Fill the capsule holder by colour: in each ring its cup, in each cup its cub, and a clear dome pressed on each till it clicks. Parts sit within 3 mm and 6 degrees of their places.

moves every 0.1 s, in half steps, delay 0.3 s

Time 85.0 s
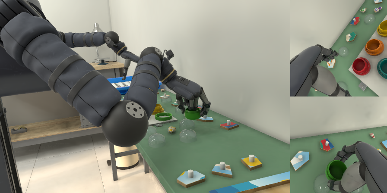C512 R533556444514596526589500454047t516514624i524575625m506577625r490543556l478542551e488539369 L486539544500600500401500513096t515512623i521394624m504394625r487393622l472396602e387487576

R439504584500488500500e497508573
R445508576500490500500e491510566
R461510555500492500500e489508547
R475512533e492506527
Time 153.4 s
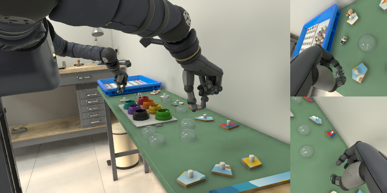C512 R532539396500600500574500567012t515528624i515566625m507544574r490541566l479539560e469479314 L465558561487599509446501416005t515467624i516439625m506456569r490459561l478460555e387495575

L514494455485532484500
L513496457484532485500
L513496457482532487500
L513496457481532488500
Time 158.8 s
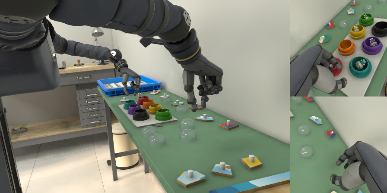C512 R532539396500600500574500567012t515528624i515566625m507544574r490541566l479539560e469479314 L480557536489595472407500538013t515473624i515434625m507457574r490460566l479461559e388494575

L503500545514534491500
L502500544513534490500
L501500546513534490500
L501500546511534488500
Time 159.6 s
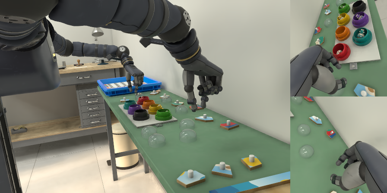C512 R532539396500600500574500567012t515528624i515566625m507544574r490541566l479539560e469479314 L481557556495600496438500578013t515473624i515434625m507457574r490460566l479461559e394498575

L501500548508534486500
L501502548506534485500
L501502548506534485500
L499500547505534486500
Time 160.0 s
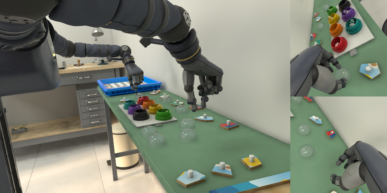C512 R532539396500600500574500567012t515528624i515566625m507544574r490541566l479539560e469479314 L482557567506600502460500592013t515473624i515434625m507457574r490460566l479461559e397499575

L499500547504534485500
L501502548502534484500
L501508548502534484500
L502510544501532486500
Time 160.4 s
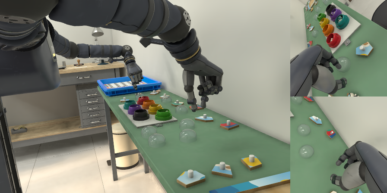C512 R532539396500600500574500567012t515528624i515566625m507544574r490541566l479539560e469479314 L483557577518598502484500599013t515473624i515434625m507457574r490460566l479461559e402502574

L500512533500524490500
L502510521500514493500
L500506510
hold
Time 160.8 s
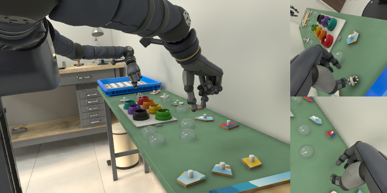C512 R532539396500600500574500567012t515528624i515566625m507544574r490541566l479539560e469479314 L483559587529596497508501600013t515473624i515434625m507457574r490460566l479461559e410504572

hold
hold
L500512500502502501500
L499524502
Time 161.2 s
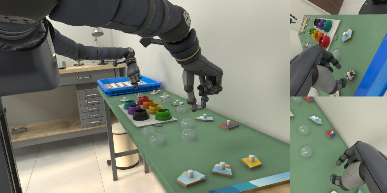C512 R532539396500600500574500567012t515528624i515566625m507544574r490541566l479539560e469479314 L484560588531595496512500599013t515473624i515434625m507457574r490460566l479461559e412504572

L499538502
L499544502
L500534500
L500518500
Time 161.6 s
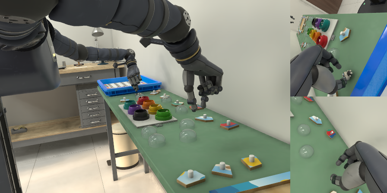C512 R532539396500600500574500567012t515528624i515566625m507544574r490541566l479539560e469479314 L483565589530595496513500599013t515473624i515434625m507457574r490460566l479461559e413506571

L500508500
hold
L500502500
hold
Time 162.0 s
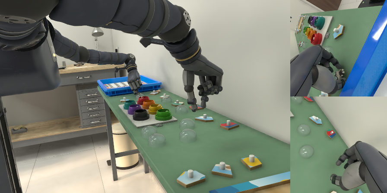C512 R532539396500600500574500567012t515528624i515566625m507544574r490541566l479539560e469479314 L483569589531595496513500599013t515473624i515434625m507457574r490460566l479461559e414508570

Lt500496500i500504500
Lt500495500
Li500505500
Lt500496500i501506500
Lt500496500
Lt501498500i501504499
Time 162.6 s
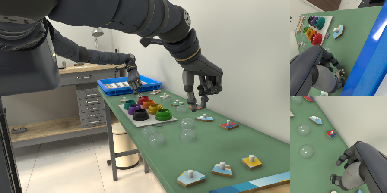C512 R532539396500600500574500567012t515528624i515566625m507544574r490541566l479539560e469479314 L483569589530595496513500599008t515469624i515436626m507457574r490460566l479461559e414508570

Lt501496499i501506498m500500497r500500498l500500498
L500500503r500500497e500492503
L500494500t500494498i501508498m500500497l501500497
L502480491500500503500m500500497r500500497
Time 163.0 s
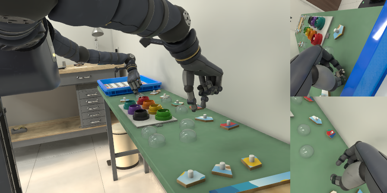C512 R532539396500600500574500567012t515528624i515566625m507544574r490541566l479539560e469479314 L483569589530595496513500599005t515468625i515438626m507457574r490460566l479461559e414508570

L501468478501500506500m500500497l501499498
L504452458501498508500i501506499m500500497r499499498
L508446436502498514500
L510450420501498518500
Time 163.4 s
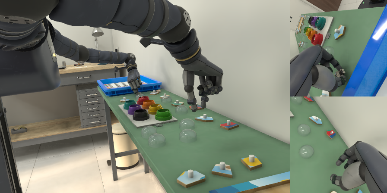C512 R532539396500600500574500567012t515528624i515566625m507544574r490541566l479539560e469479314 L484567587529596496513500599005t515468624i515439626m507456570r491460562l479461556e413506571

L512464408502498521500r500499499l500500499
L514480402502496521500
L514490398500496523500e521502496
L514496395500496523500e530504493
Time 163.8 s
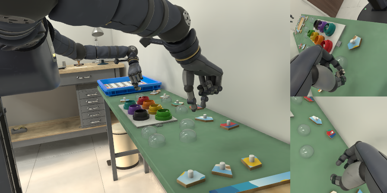C512 R532539396500600500574500567012t515528624i515566625m507544574r490541566l479539560e469479314 L485557573518598498512499599005t515468624i516439626m507456568r490459561l479460555e410503573

L512498394502496524500e538510489
L511498396501496526500e544514485
L513498397499496524500e549516482
L514498395500496523500e554514478
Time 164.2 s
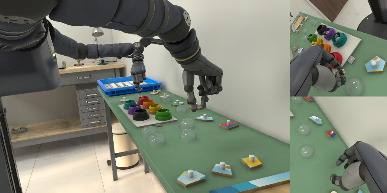C512 R532539396500600500574500567012t515528624i515566625m507544574r490541566l479539560e469479314 L487555551501600500509499600005t515468624i516439626m507456568r490458560l479460554e416504571

L514498395502496524500
L514498395500496523500
L513498397499496524500
L513500397499496524500
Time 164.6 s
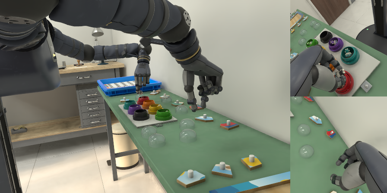C512 R532539396500600500574500567012t515528624i515566625m507544574r490541566l479539560e469479314 L489554528483599502506499600005t515468624i516439626m507456568r490458560l479460554e427508566

L513500397500496523500
L513498397500496523500
L513498397500496523500e561510446
L512500398500496523500e562508441
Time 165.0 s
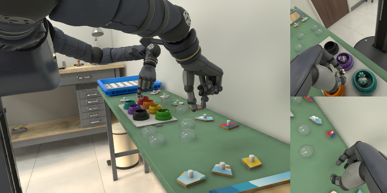C512 R532539396500600500574500567012t515528624i515566625m507544574r490541566l479539560e469479314 L491554506465594501504500600005t515468624i516439626m507456568r490458560l479460554e441512557

L511500406499496522500e553510443
L507500430498498516500
L504500458498498509500
L502500481t501495499
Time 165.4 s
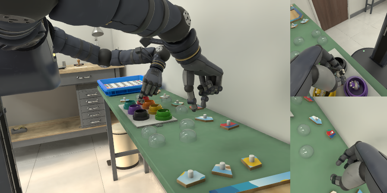C512 R532539396500600500574500567012t515528624i515566625m507544574r490541566l479539560e469479314 L492553484449586501501499600004t515467624i516439626m507456568r490458560l479460554e453514544

hold
L500500500500500500500
Li500505498
hold
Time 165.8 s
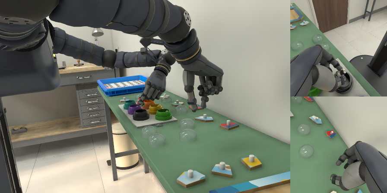C512 R532539396500600500574500567012t515528624i515566625m507544574r490541566l479539560e469479314 L493553476444583500500500600004t515467624i516440626m507456567r490458560l479460554e456515541

L500504503
L500512503
L499520502
L499524502
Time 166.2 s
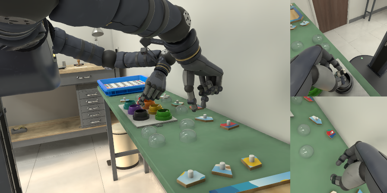C512 R532539396500600500574500567012t515528624i515566625m507544574r490541566l479539560e469479314 L493553475444583500500500600004t515468624i515440626m507456567r490458560l479460554e456515540

L499524502
L500520500
L500514500
L500508500t501496499i501503499
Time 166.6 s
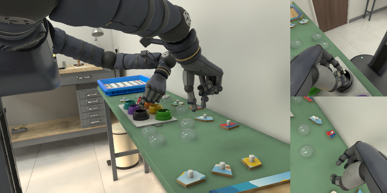C512 R532539396500600500574500567012t515528624i515566625m507544574r490541566l479539560e469479314 L493558476444583500500500600004t515468624i515440626m507456567r490458560l479460554e456517540

Lt500499500i500501500
Lt500501500i500499500
Lt500502500i500498500
Lt500503500i500497500
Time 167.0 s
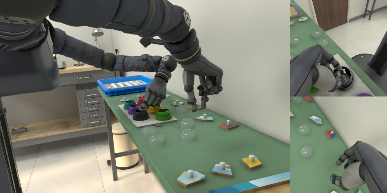C512 R532539396500600500574500567012t515528624i515566625m507544574r490541566l479539560e469479314 L493560476444583500500500600005t515468624i516439626m507456567r490458560l479460554e456518539

Lt500504500i499497500
Lt500502500i499497500m500500502r500500502l500500502
hold
Lm500500502
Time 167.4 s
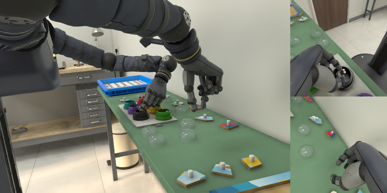C512 R532539396500600500574500567012t515528624i515566625m507544574r490541566l479539560e469479314 L493560476444583500500500600009t515470624i516437626m507456567r490458560l479460554e456518539

Lt500501500i500498500m500500502r500501501
Lr500501501l500501501
L500494500
L500488500
L500488500m499500501r500500501l501500501
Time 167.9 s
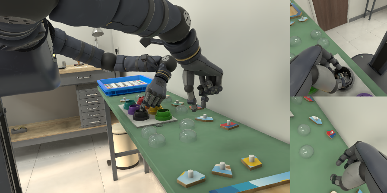C512 R532539396500600500574500567012t515528624i515566625m507544574r490541566l479539560e469479314 L493560476444583500500500600011t515471624i515435625m507456571r490459563l478460556e455518539

Li500501500m499500502r500500502l501500502
Lr500500502
Lm500500502r500500502
L499500502l500500501
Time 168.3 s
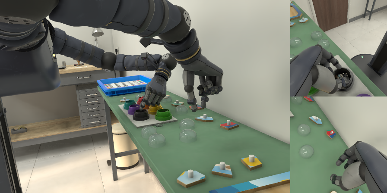C512 R532539396500600500574500567012t515528624i515566625m507544574r490541566l479539560e469479314 L493558476444583500500500600012t515472624i515434626m506457572r490460564l479461558e456518540

L500496510501498498500
L502494521501496496500t500504500i500496500m500500501
L507492550500492490500t500510500i500490500
L511492578501486486500
L514496601502482481500e449480561
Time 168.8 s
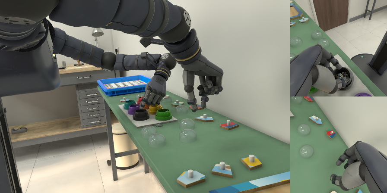C512 R532539396500600500574500567012t515528624i515566625m507544574r490541566l479539560e469479314 L494558478445584500499500600013t515473624i515434626m506457574r490460566l479461560e455517541

L515498609502480477500e444478561
L514498614504480478500e443480555
L514500611504480478500e444482548
L514500611504480478500
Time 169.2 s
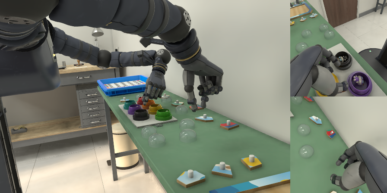C512 R532539396500600500574500567012t515528624i515566625m507544574r490541566l479539560e469479314 L497557498458590494486500599026t515482624i515425626m506457574r490459566l479461560e445513553

L516498612506480479500
L516500612508480479500
L517500610508480479500
L515500609508480479500
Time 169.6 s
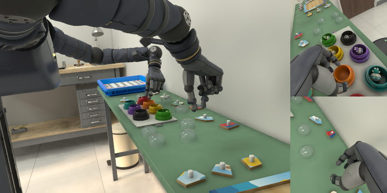C512 R532539396500600500574500567012t515528624i515566625m507544574r490541566l479539560e469479314 L501557522474596492471500596026t515482624i515424626m506457574r490459566l479461560e433510562

L515500609510480480500
L515500609510480480500e472482517
L515500609511480478500
L515498609513480480500
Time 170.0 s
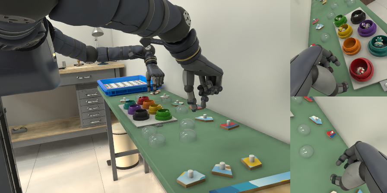C512 R532539396500600500574500567012t515528624i515566625m507544574r490541566l479539560e469479314 L505557546490599495457500590026t515482624i515424626m506457574r490459566l479461560e425508567

L515500609513480482500
L516500608513480482500
L518502606514480481500
L517506603516480482500
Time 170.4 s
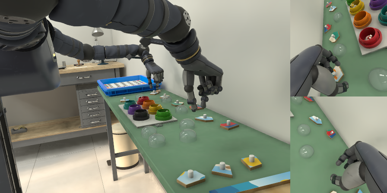C512 R532539396500600500574500567012t515528624i515566625m507544574r490541566l479539560e469479314 L510557570505600503444500583026t515482624i515424626m506457574r490459566l479461560e422505569

L514508594514482485500
L511510568510488490500
L507512540508492493500
L504508518
